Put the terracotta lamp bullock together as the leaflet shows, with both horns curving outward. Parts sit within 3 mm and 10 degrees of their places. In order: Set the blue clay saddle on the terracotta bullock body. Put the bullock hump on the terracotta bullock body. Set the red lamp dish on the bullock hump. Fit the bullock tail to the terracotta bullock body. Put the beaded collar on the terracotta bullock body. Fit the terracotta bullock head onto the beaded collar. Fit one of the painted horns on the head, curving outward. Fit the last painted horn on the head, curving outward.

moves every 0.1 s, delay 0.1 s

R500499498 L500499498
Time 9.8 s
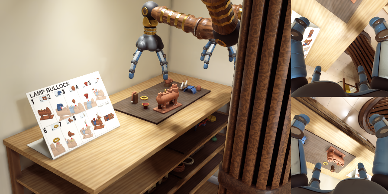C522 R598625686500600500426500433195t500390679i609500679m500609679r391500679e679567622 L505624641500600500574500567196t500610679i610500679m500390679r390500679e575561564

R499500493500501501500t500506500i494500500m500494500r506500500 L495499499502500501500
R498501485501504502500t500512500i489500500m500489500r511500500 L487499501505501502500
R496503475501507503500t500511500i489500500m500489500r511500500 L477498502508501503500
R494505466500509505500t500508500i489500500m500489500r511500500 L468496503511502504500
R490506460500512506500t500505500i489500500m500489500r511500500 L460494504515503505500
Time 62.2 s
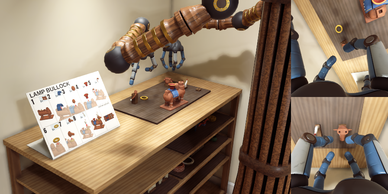C522 R546662790500600500485500599054t500463679i536500679m500536679r464500679e639578741 L496644706500593537593513467034t500527663i644500660m500474663r354500657e474595579

L500526499503483508500e515519504
L499526498502482508500e516518507
L499526499501482508500e517517511
L499526499501482508500e518517514
L498525499501482508500e518515516
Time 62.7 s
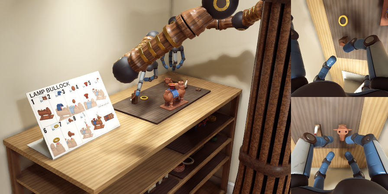C522 R546662790500600500485500599054t500463679i536500679m500536679r464500679e638578741 L494660706473589536596528503034t500527663i644500660m500473663r354500657e484607582

L497524499500484507500
L498519499500488506500
L497516500500492504500
L494515501
L493514503e502499506
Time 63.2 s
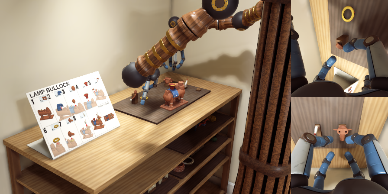C522 R546662790500600500485500599054t500463679i536500679m500536679r464500679e638578741 L492671707457586528590537524034t500527663i644500660m500473663r354500657e491613587

L493513503e500498505
L495509501
L498504499
hold
hold
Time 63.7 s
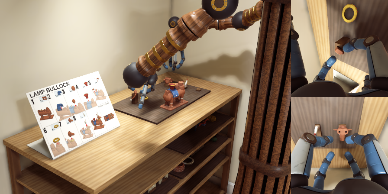C522 R546662790500600500485500599054t500463679i536500679m500536679r464500679e639578741 L489677708457586528590537524034t500527663i644500660m500473663r354500657e491613588

L500499499
L499500499t500499500i502500498m500501500
L498503500t500496497i501500499m500506496r503500503
L497505501t500499500i502500498m500501500r500500501
L496506502t500496498i501500499m500506497r503500503
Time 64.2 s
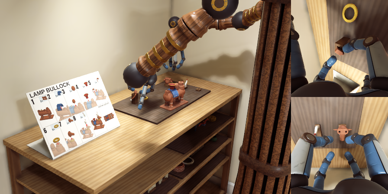C522 R546662790500600500485500599054t500463679i536500679m500536679r464500679e638578741 L489678709457586528590537524029t500524661i643500661m500476661r355500658e491613588

L496505501t500501502i503500497m500499502r499500499
Lt500499499i503500497m500502499r500500499
Lt500501501i505500496m500498502r498500498
Lr496500496
Lr495500496
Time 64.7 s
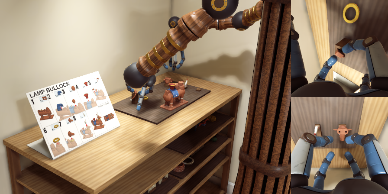C522 R546662790500600500485500599054t500463679i536500679m500536679r464500679e639578741 L487680709457586528590537524028t500524662i645500659m500477662r357500661e492613588

hold
hold
Lr499500499
L500499498
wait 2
Lt500499500m500502500
Lt500493500m500507500
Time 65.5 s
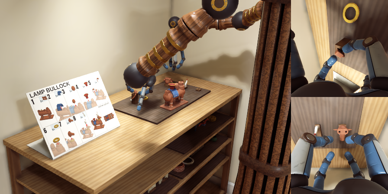C522 R546662790500600500485500599054t500463679i536500679m500536679r464500679e638578741 L487680709457586528590537524028t500524662i646500657m500477663r354500657e492613588

Lt500494501m500504500
Lt500498499i497500502m500504498r502500502
Lt500498500i499500500m500503500r501500500
Lt500495500i501500499m500505500
Lt500496501
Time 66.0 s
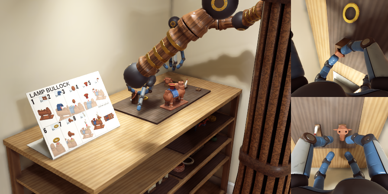C522 R546662790500600500485500599054t500463679i536500679m500536679r464500679e638578741 L487680709457586528590537524016t500518663i644500658m500483663r356500659e492613588

Lt500500499i501500500m500501499
Lt500499497i496500504m500504496r497500497
Lt500497496i493500506m500507494r501500501
Li493500506m500506496r505500504
Lt500497498i492500506r506500505
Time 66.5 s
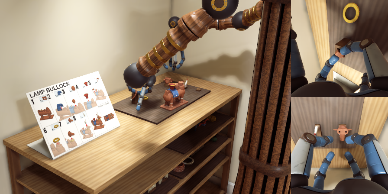C522 R546662790500600500485500599054t500463679i536500679m500536679r464500679e638578741 L487680709457586528590537524011t500516661i642500661m500485661r362500664e492613588

Li492500506r507500505
Li492500506
Li492500505r503500502
Li492500505
Li492500505r499500499
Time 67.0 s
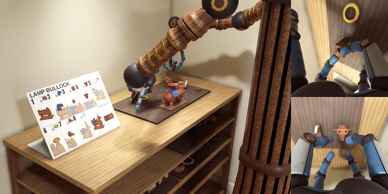C522 R546662790500600500485500599054t500463679i536500679m500536679r464500679e639578741 L487680709457586528590537524011t500516661i629500670m500485661r372500672e492613588

Li492500504
hold
L499498498
L499496497i495500502
L499495496
